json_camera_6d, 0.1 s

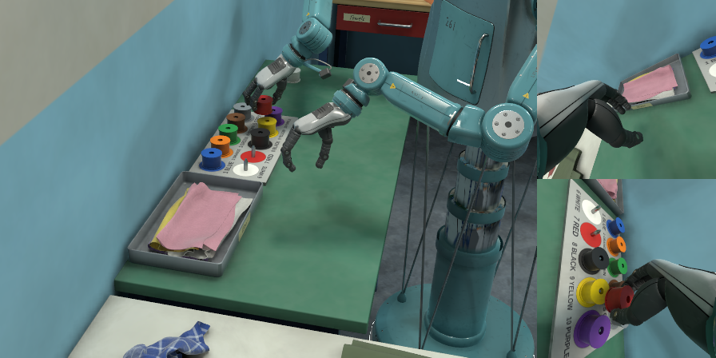R -14 -197 2026, -22 62 76, -86 24 -45, 42, tips 16 17 124, 21 75 126, 4 74 125. L 76 -34 1621, -14 88 44, 93 -3 37, 50, tips 15 -15 124, 21 -79 125, 4 -79 125. Base. Camera 917, 2 -87 -49
{"right": {"position": [-0.014, -0.197, 2.026], "rotation": [0.455, 0.751, -0.478, -0.862, 0.237, -0.448], "gripper": 0.042, "thumb": [0.016, 0.017, 0.124], "index": [0.021, 0.075, 0.126], "middle": [0.004, 0.074, 0.125]}, "left": {"position": [0.076, -0.034, 1.621], "rotation": [-0.338, -0.466, 0.818, 0.930, -0.032, 0.366], "gripper": 0.050, "thumb": [0.015, -0.015, 0.124], "index": [0.021, -0.079, 0.125], "middle": [0.004, -0.079, 0.125]}, "base": [0.000, 0.000, 0.000]}

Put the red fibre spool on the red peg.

{"right": {"position": [-0.018, -0.179, 1.993], "rotation": [0.438, 0.755, -0.489, -0.873, 0.227, -0.432], "gripper": 0.027, "thumb": [0.016, 0.029, 0.123], "index": [0.021, 0.067, 0.125], "middle": [0.004, 0.071, 0.124]}, "left": {"position": [0.076, -0.035, 1.620], "rotation": [-0.338, -0.466, 0.818, 0.930, -0.032, 0.366], "gripper": 0.050, "thumb": [0.015, -0.014, 0.124], "index": [0.021, -0.079, 0.125], "middle": [0.004, -0.079, 0.125]}, "base": [0.000, 0.000, 0.000]}
